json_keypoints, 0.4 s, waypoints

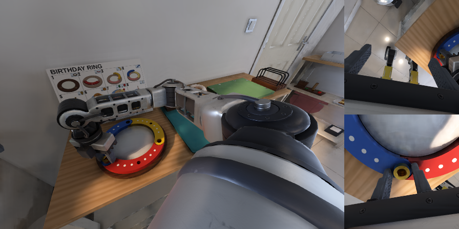R 409 -106 49, 0 0 -100, -90 -44 0, 38. L 465 91 235, 0 0 -100, 0 -100 0, 110. Base. Head -54 40. Camera 89 -69 437, 45 -62 -64, -81 -58 0
{"right": {"points": [409.0, -106.4, 169.4, 434.7, -93.6, 49.3, 382.9, -119.0, 49.4]}, "left": {"points": [464.9, 91.1, 354.8, 465.0, 26.0, 234.8, 464.9, 156.0, 234.8]}, "base": [0.0, 0.0, 0.000], "head": [-0.949, 0.699]}

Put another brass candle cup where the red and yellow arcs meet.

{"right": {"points": [411.7, -134.5, 199.3, 437.2, -121.8, 79.3, 385.7, -147.7, 79.4]}, "left": {"points": [464.9, 91.2, 354.9, 464.9, 26.2, 234.9, 464.9, 156.2, 234.9]}, "head": [-0.945, 0.699]}
